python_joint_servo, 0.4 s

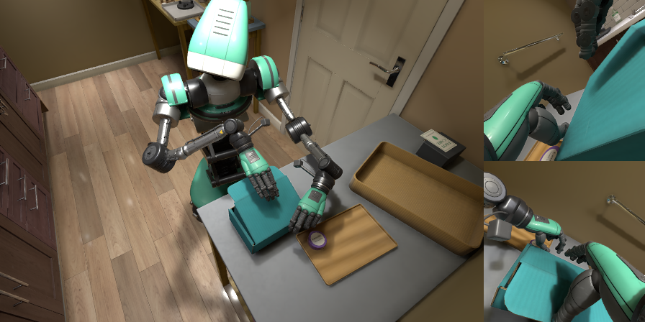R joints 90 26 -55 107 35 -87 59, 617 -5 982, 30 17 -94, 94 8 32, 96, tips 8 -31 113, 21 106 124, 4 106 125, -13 107 121, -28 104 102. L joints 77 11 -22 60 72 -58 -40, 760 38 919, 31 -46 -83, -53 64 -55, 18, tips 7 -33 122, 24 -66 125, 6 -66 125, -10 -40 66, -22 -39 60. Torso joints 128. Base. Camera 1066 -239 1693, -62 20 -76, 34 94 -2
right.servo_j([1.575, 0.451, -0.966, 1.863, 0.619, -1.511, 1.030])
right.gripper.move(0.096)
right.move_thumb(0.008, -0.031, 0.113)
right.move_index(0.021, 0.106, 0.124)
right.move_middle(0.004, 0.106, 0.125)
right.move_ring(-0.013, 0.107, 0.121)
right.move_little(-0.028, 0.104, 0.102)
left.servo_j([1.339, 0.196, -0.387, 1.039, 1.254, -1.014, -0.696])
left.gripper.move(0.018)
left.move_thumb(0.007, -0.033, 0.122)
left.move_index(0.024, -0.066, 0.125)
left.move_middle(0.006, -0.066, 0.125)
left.move_ring(-0.010, -0.040, 0.066)
left.move_little(-0.022, -0.039, 0.060)
torso.move(0.128)
base.move(0.000, 0.000, 0.000)

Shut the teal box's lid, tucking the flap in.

right.servo_j([1.495, 0.473, -1.067, 1.837, 0.272, -1.247, 1.140])
right.gripper.move(0.082)
right.move_thumb(0.020, 0.009, 0.128)
right.move_index(0.021, 0.106, 0.125)
right.move_middle(0.004, 0.107, 0.125)
left.servo_j([1.318, 0.201, -0.393, 1.073, 1.241, -1.008, -0.666])
left.gripper.move(0.032)
left.move_thumb(0.023, -0.019, 0.125)
left.move_ring(-0.010, -0.040, 0.065)
left.move_little(-0.021, -0.039, 0.060)
base.move(0.001, 0.000, 0.001)
